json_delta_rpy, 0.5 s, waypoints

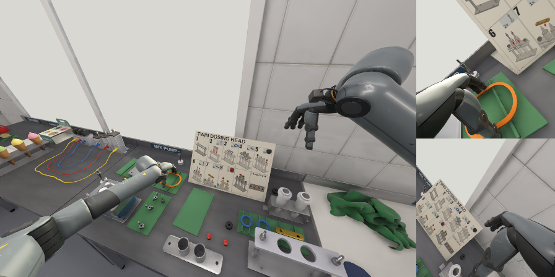R 530 -276 423, 0 0 -100, 100 0 0, 96, tips 17 -13 122, 29 106 123, 6 107 125, -18 107 121. L 676 248 24, 1 0 -100, -95 31 -1, 90, tips 17 6 123, 28 -100 124, 6 -101 125, -13 -40 66. Base. Camera 139 3 658, 83 3 -55, 4 -100 0

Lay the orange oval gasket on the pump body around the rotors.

{"right": {"position": {"x": 0.2, "y": 0.2, "z": 0.3}}, "left": {"position": {"x": -9.5, "y": 29.7, "z": 51.7}, "rotation": {"roll": 0.0, "pitch": -0.1, "yaw": 0.5}, "grip": 0.78, "thumb": {"thumb_x": 0.7, "thumb_y": -7.6, "thumb_z": 0.9}, "index": {"index_x": -0.6, "index_y": 4.4, "index_z": 0.6}, "middle": {"middle_x": 0.0, "middle_y": 1.8, "middle_z": 0.1}, "ring": {"ring_x": 0.0, "ring_y": 0.0, "ring_z": -5.2}}, "base": {"forward": 0.0, "left": 0.0, "turn_left": -0.1}}
